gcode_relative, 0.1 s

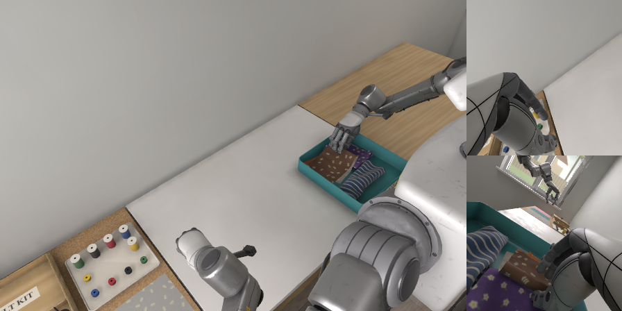R 504 -336 855, -9 40 -91, 0 91 40, 27, tips 15 29 134, 25 72 135, 6 72 135, -11 72 132. L 430 369 966, 26 -1 -97, -97 0 -26, 14, tips 15 -30 134, 17 -72 135, 7 -47 80, -11 -43 71. Base. Camera -22 549 1783, 58 -41 -70, -62 -79 -5

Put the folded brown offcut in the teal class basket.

T1 G91 G1 X-0.2 Y-1.1 Z0.4 A0.0 B0.0 C0.0 S26.7
